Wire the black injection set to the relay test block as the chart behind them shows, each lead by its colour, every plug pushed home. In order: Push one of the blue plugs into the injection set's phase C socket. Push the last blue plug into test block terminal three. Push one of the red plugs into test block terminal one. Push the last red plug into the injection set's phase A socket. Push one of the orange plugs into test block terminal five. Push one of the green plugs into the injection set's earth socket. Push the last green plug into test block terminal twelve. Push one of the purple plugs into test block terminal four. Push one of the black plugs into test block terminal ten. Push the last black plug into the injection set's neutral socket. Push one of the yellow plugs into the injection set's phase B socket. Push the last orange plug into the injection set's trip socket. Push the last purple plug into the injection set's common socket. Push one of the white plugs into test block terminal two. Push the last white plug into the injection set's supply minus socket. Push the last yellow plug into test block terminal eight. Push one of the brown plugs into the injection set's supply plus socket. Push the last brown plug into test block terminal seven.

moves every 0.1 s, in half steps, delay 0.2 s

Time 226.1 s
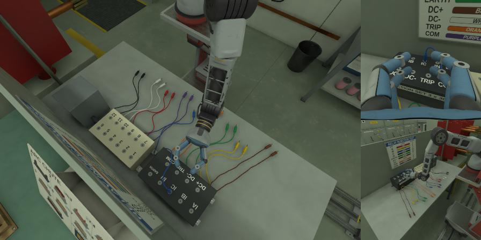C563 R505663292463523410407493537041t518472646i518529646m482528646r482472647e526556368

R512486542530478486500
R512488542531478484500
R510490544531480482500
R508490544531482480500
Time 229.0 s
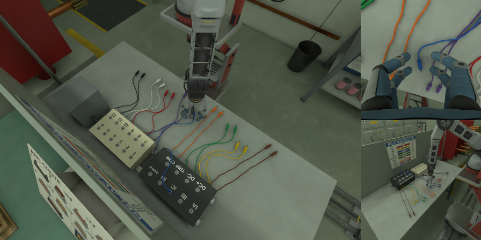C563 R514695360500600500402500520041t518472646i518529646m482528646r482472647e514538375

R512524502500482500500t500504500i500496500r500505500
R504526501t500504500i500496500m500495500r500505500
R500526500t500504500i500496500m500495500r500505500
R500526500t500504500
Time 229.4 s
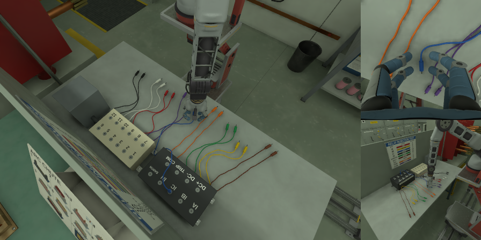C563 R516698360500600500400500509032t518476646i518524646m482523646r482476647e516542373

R500522500i500496499m500495499r500505499
R500522500t500512496i500482494m500482493r500519493
R500518500t500501500i500499500m500500501r500500501
R500520500t500505499i500494499m500494499r500506499
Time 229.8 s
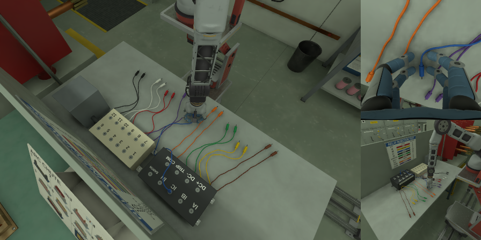C563 R516703360500600500400500509024t518480646i518520646m482519646r482481646e516546371

R500520502t500494503i500508503m500508503r500491503
Rt500492504i500507503m500510504r500490504
Rt501491504i500509503m500511504r500489504
Rt501490505i500510504m500512505r500488505
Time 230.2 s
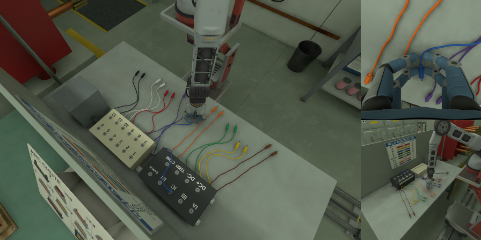C563 R516704360500600500400500509011t518486644i518513644m482513644r482487644e516547371

R500520502t501489505i500510504m500513505r500487505
Rt500494503i500506503m500507503r500491503
Rt500500502i500499502m500500502r500495502
Rt500502502m500499502r500496502
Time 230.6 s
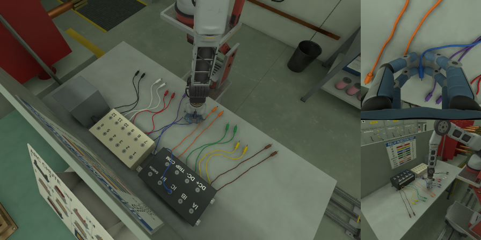C563 R516704360500600500400500509014t518486645i518515645m482515645r482485645e516547371

Rt500502501i500498501
Rt500504501i500497501m500497501r500497501
Rt500504500i500496500
Ri500496500m500497501
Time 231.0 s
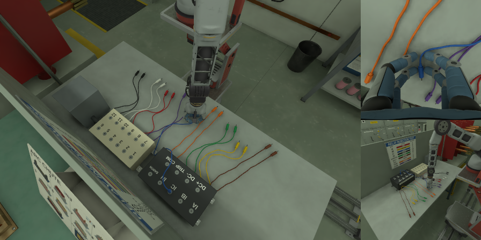C563 R516703360500600499400500509012t518486646i518514646m482514646r482484646e516547371

Rt500505500i500496500m500497501
Ri500496500m500497501
Ri500496501m500497501
Rt500504501m500497501
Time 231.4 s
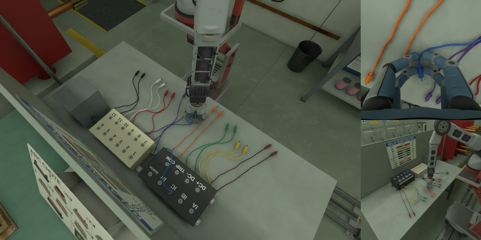C563 R516703360500600499400500509004t518490646i518510646m482512646r482483646e516547371

Ri500496500m500497501
Rt501505500i500495500m500501501
Rt501506500
Ri500494500
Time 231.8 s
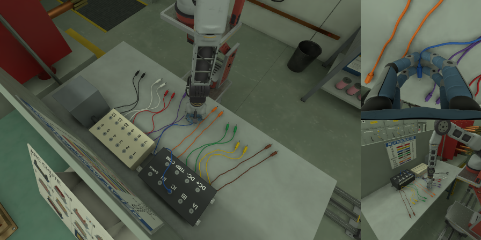C563 R516703360500600499400500509001t518491647i518509647m482510646r482482646e516546371

Rt501506499
Rt501507499i500493499
Rt501502499i500493499
Rt501509496i500488495m500491496r500510497
